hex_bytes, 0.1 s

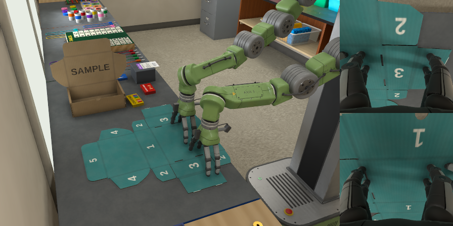R 56 759 1034, -8 100 -3, 35 0 -94, 126, tips 17 -75 146, 18 75 146, -18 74 147, -18 -74 147. L 126 759 854, -7 100 -3, 36 0 -93, 126, tips 17 75 146, 18 -76 146, -18 -74 147, -18 74 147. Base. Camera 1534, 0 55 84, 100 0 0

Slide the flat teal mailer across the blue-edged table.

9068238068098B87F80008008008008008008008008008008008008009088247FD8158967FC0EA800800800800800800800800800800800800800800800
